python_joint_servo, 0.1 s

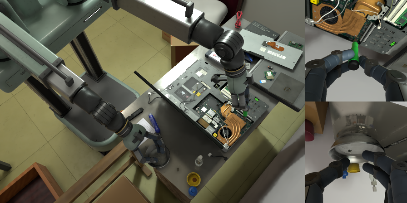R joints -3 69 73 9 -24 -103, 681 -124 37, 70 10 -71, -15 99 -1, 20, tips 0 -19 146, 12 18 147, -12 18 147. L joints 0 87 258 -1 -61 -77, 834 175 135, 44 2 -90, -21 98 -8, 6, tips 0 11 145, 12 -11 146, -12 -13 146. Torso joints 636. Camera 864 -259 828, -36 32 -87, 78 62 -10
right.servo_j([-0.048, 1.204, 0.073, 0.160, -0.423, -1.793])
right.gripper.move(0.020)
right.move_thumb(0.000, -0.019, 0.146)
right.move_index(0.012, 0.018, 0.147)
right.move_middle(-0.012, 0.018, 0.147)
left.servo_j([0.000, 1.524, 0.258, -0.024, -1.073, -1.340])
left.gripper.move(0.006)
left.move_thumb(0.000, 0.011, 0.145)
left.move_index(0.012, -0.011, 0.146)
left.move_middle(-0.012, -0.013, 0.146)
torso.move(0.636)

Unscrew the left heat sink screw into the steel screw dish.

right.servo_j([-0.048, 1.204, 0.074, 0.160, -0.424, -1.793])
left.servo_j([-0.045, 1.524, 0.270, -0.169, -1.132, -0.606])
left.gripper.move(0.000)
left.move_thumb(0.000, -0.004, 0.138)
left.move_index(0.012, -0.001, 0.142)
left.move_middle(-0.012, 0.000, 0.141)
